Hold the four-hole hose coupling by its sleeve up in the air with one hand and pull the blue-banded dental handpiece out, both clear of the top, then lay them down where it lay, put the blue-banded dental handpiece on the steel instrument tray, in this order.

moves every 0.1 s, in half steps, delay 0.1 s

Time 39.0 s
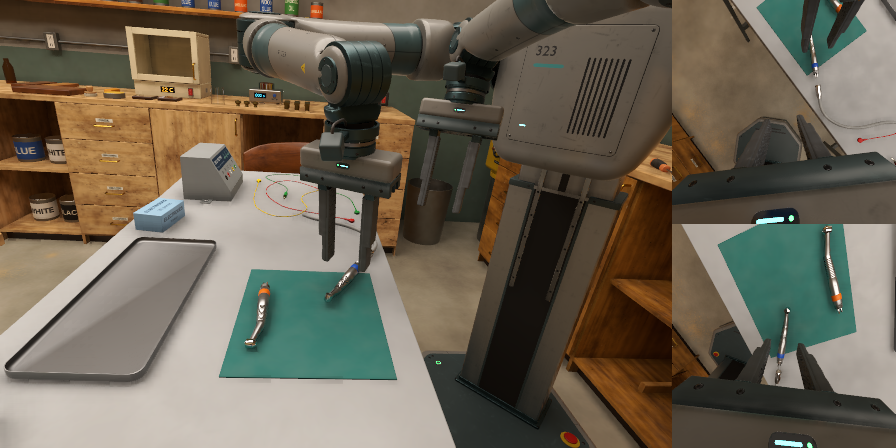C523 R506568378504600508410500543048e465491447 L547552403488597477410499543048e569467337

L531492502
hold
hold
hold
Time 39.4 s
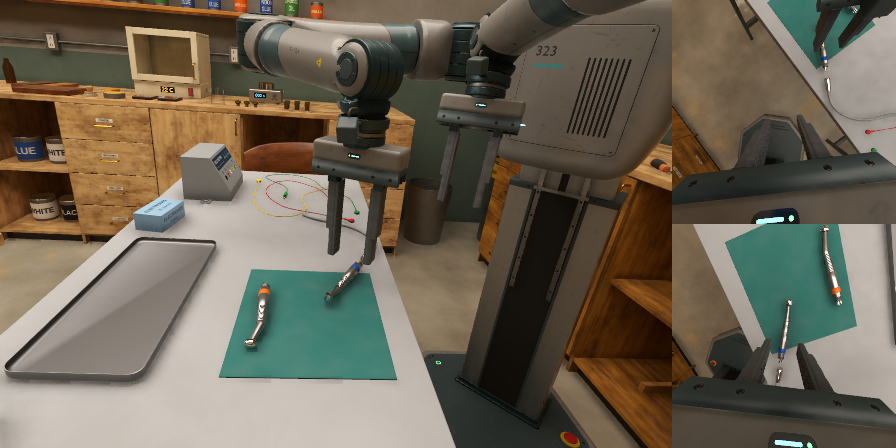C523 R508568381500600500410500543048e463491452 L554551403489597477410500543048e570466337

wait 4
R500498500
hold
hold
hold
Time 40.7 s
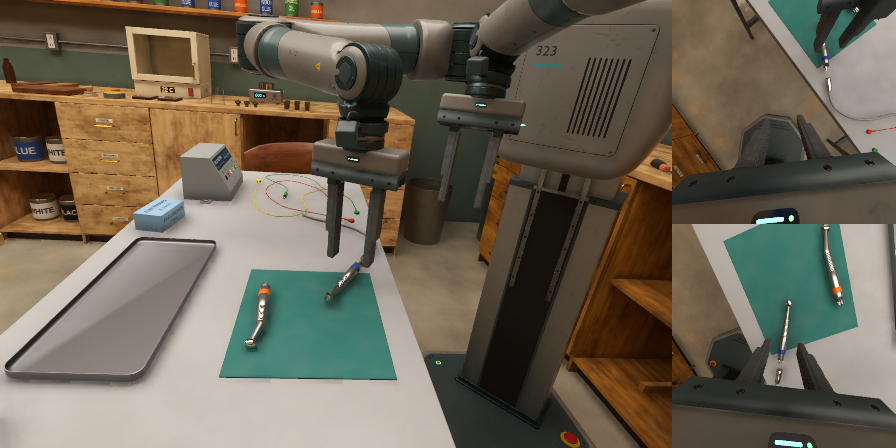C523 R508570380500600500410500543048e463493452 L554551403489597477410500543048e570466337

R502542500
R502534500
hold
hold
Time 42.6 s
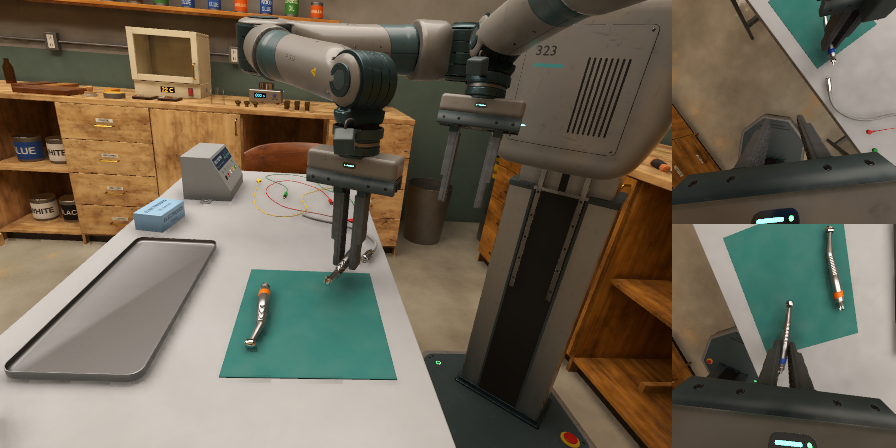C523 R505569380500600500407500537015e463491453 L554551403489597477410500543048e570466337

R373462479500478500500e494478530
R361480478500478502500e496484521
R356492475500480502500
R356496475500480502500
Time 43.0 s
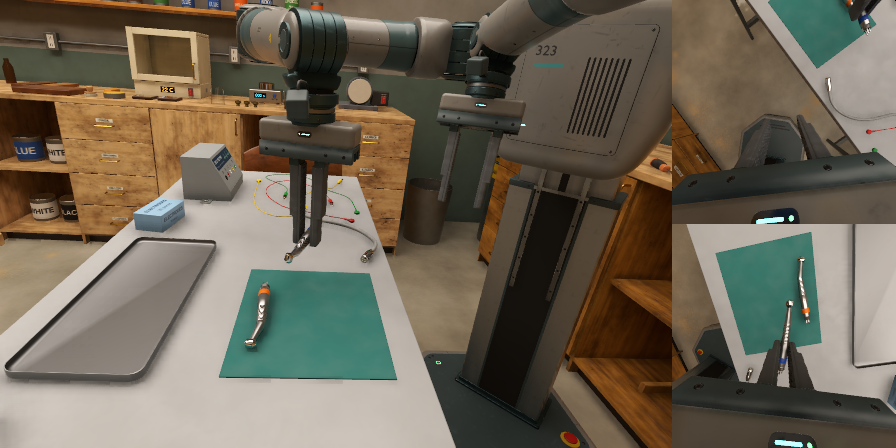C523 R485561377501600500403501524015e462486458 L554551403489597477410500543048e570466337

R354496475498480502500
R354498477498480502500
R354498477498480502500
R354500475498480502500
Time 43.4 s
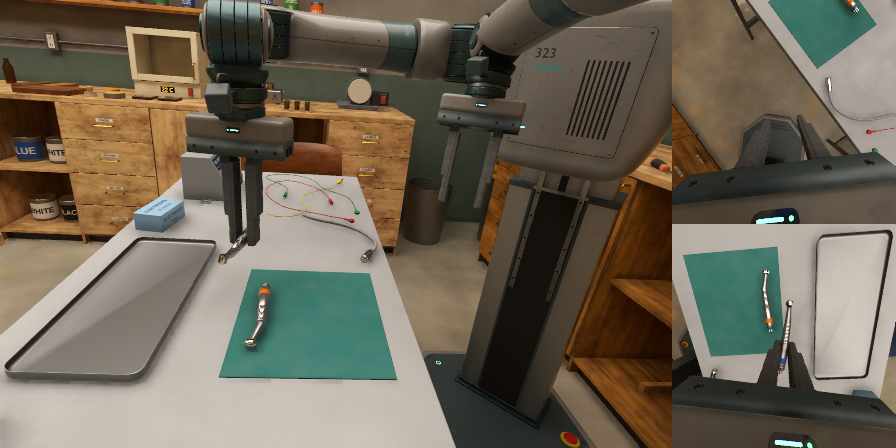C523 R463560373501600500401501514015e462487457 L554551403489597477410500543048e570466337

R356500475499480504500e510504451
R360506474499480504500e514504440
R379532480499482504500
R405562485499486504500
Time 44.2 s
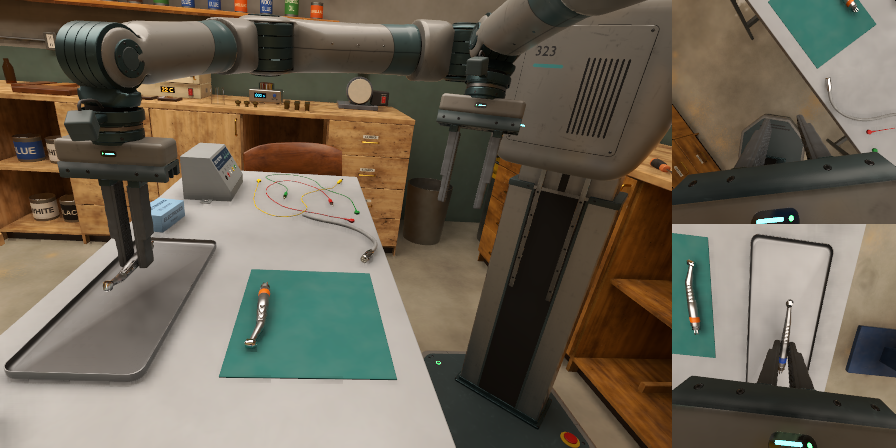C523 R431572368501600500400501499015e465494445 L554551403489597477410500543048e570466337

R502526500
hold
hold
hold
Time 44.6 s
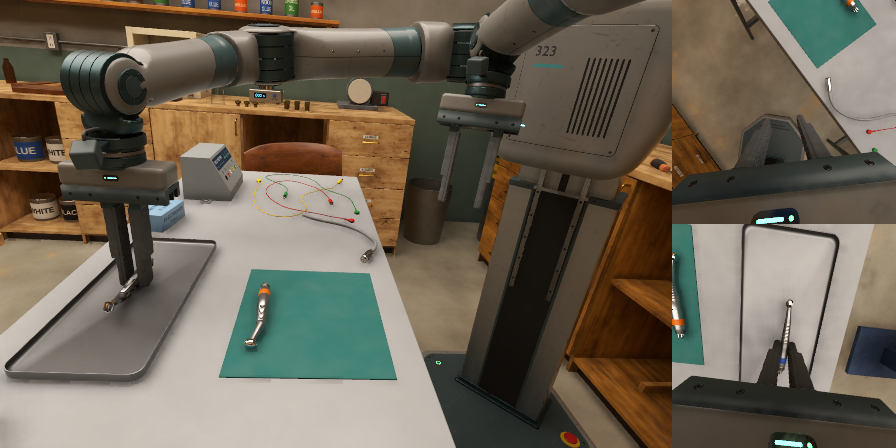C523 R430577368500600500400500499015e465496445 L554551403489597477410500543048e570466337

R504498501
hold
R504498501500500500540
hold
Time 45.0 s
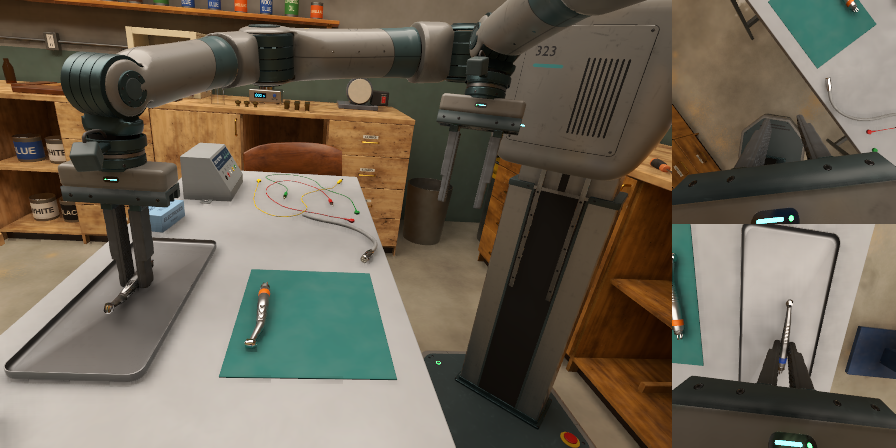C523 R430577368500600500400500499017e465497445 L554551403489597477410500543048e570466337

hold
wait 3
R502492502
R504472501
R504446501
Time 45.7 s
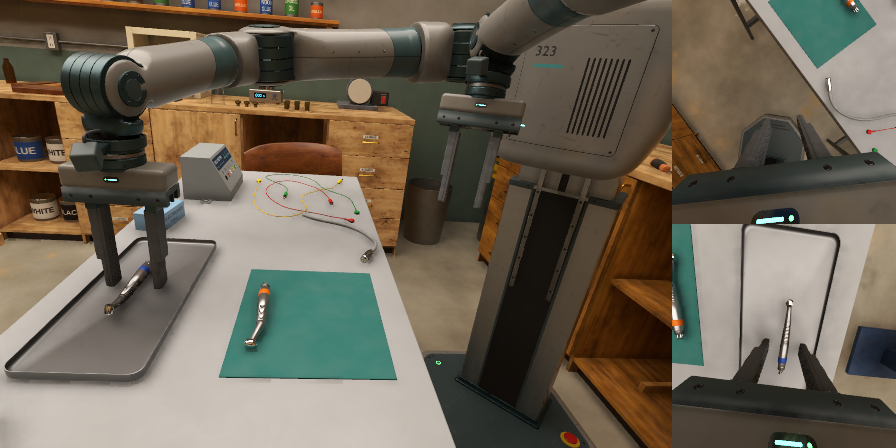C523 R430577368500600500400500499055e465497445 L554551403489597477410500543048e570466337

R509410506e495454503
R517380511e493438516 Le503500495
R529364523e490428529
R541364530
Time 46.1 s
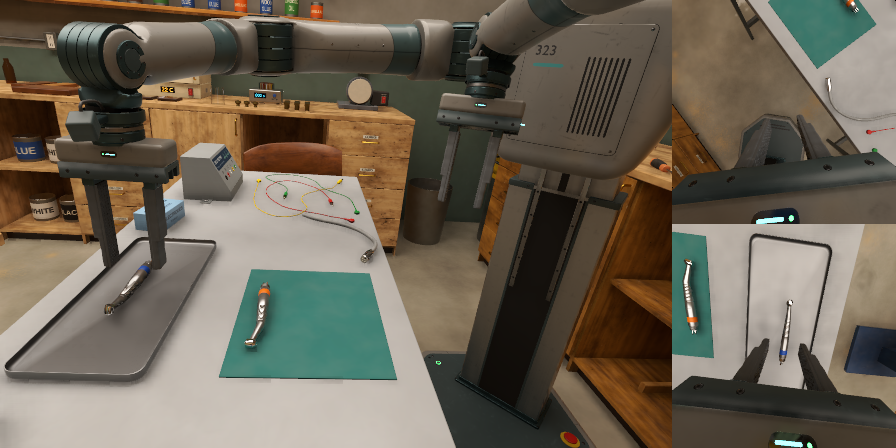C523 R431564369500600500400500499055e464488449 L554551403489597477410500543048e570466337

R544382536
R539404531
R527438521
R517466511
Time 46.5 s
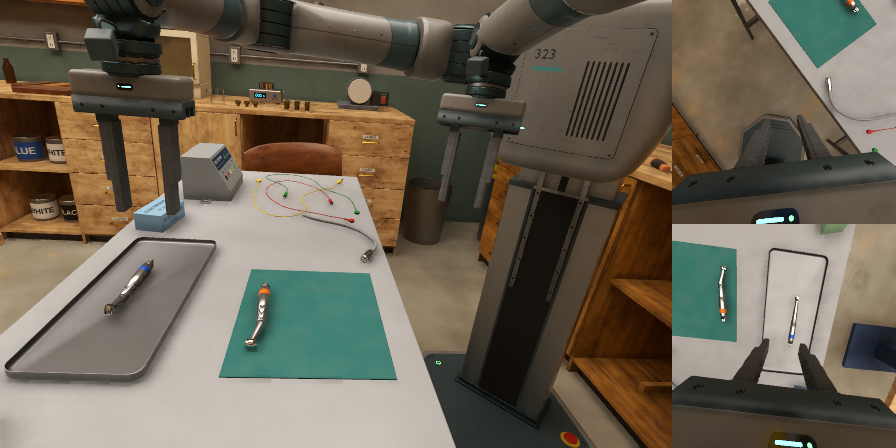C523 R437547373499600499400499499055e463480456 L554551403489597477410500543048e570466337

hold
hold
R504496501
hold
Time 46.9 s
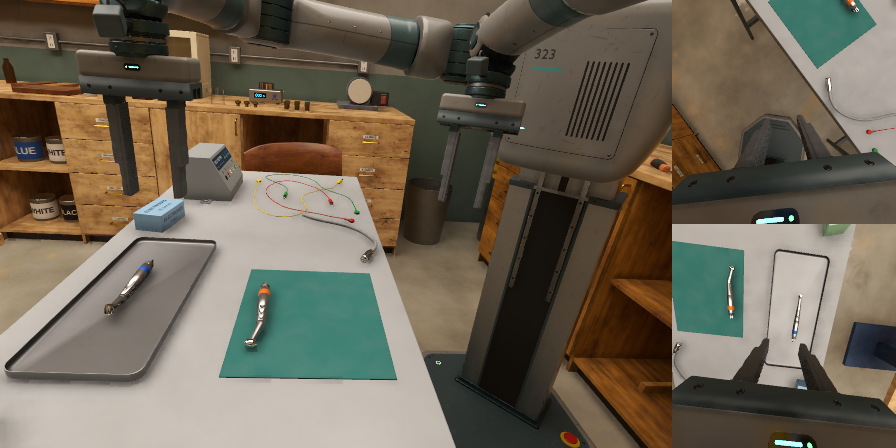C523 R438544374500600500400500499055e463480456 L554551403489597477410500543048e570466337

hold
hold
hold
hold
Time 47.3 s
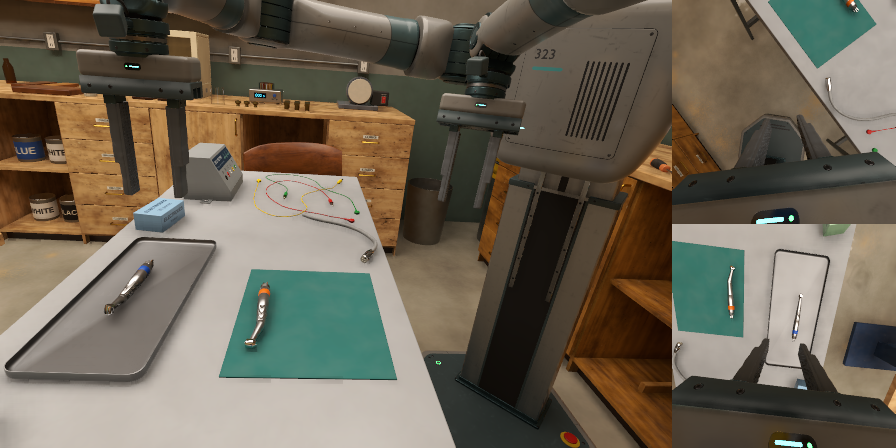C523 R438544374500600500400500499055e463480456 L554551403489597477410500543048e570466337

hold
hold
hold
hold
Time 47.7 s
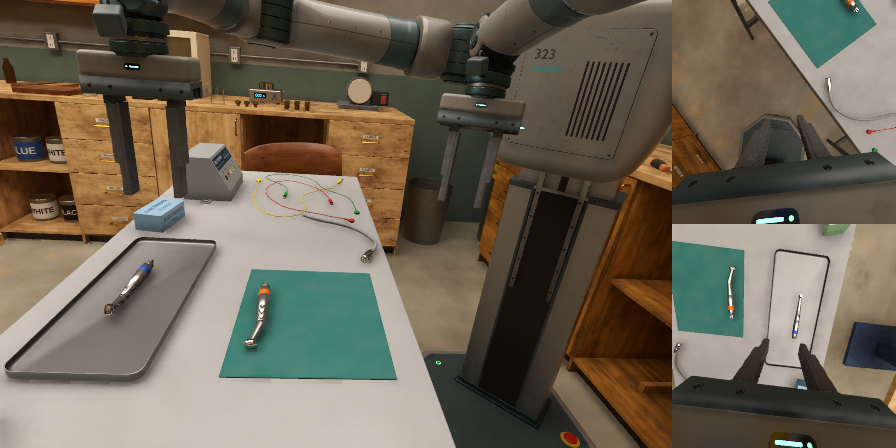C523 R438544374500600500400500499055e463480456 L554551403489597477410500543048e570466337

done
